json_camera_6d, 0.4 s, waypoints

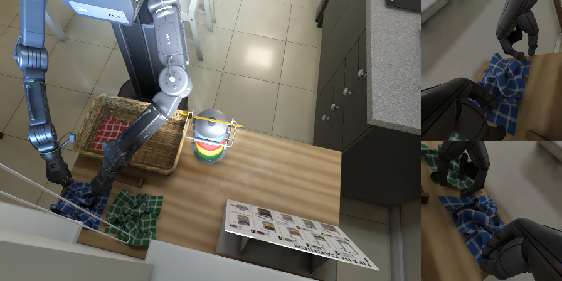R -523 142 1051, -3 47 88, 25 86 -45, 6, tips 13 30 104, 20 48 106, 5 49 105, -8 34 55, -18 33 51. L -387 169 1035, -7 44 90, 71 -60 35, 26, tips 12 -20 104, 20 -59 106, 5 -59 105, -8 -34 55, -18 -33 50. Base. Camera 1069, 4 -42 -91
{"right": {"position": [-0.523, 0.142, 1.051], "rotation": [0.968, -0.206, 0.141, 0.248, 0.856, -0.454], "gripper": 0.006, "thumb": [0.013, 0.030, 0.104], "index": [0.020, 0.048, 0.106], "middle": [0.005, 0.049, 0.105], "ring": [-0.008, 0.034, 0.055], "little": [-0.018, 0.033, 0.051]}, "left": {"position": [-0.387, 0.169, 1.035], "rotation": [-0.696, -0.666, 0.269, 0.715, -0.604, 0.353], "gripper": 0.026, "thumb": [0.012, -0.020, 0.104], "index": [0.020, -0.059, 0.106], "middle": [0.005, -0.059, 0.105], "ring": [-0.008, -0.034, 0.055], "little": [-0.018, -0.033, 0.050]}, "base": [0.000, 0.000, 0.000]}

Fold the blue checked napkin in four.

{"right": {"position": [-0.524, 0.151, 1.060], "rotation": [0.965, -0.220, 0.144, 0.262, 0.850, -0.457], "gripper": 0.000, "thumb": [0.012, 0.036, 0.104], "index": [0.020, 0.039, 0.105], "middle": [0.005, 0.041, 0.105], "ring": [-0.008, 0.034, 0.056], "little": [-0.018, 0.033, 0.051]}, "left": {"position": [-0.388, 0.171, 1.037], "rotation": [-0.718, -0.645, 0.262, 0.693, -0.624, 0.361], "gripper": 0.026, "thumb": [0.012, -0.020, 0.105], "index": [0.020, -0.059, 0.105], "middle": [0.005, -0.059, 0.105], "ring": [-0.008, -0.034, 0.055], "little": [-0.018, -0.033, 0.050]}, "base": [0.000, 0.000, 0.000]}
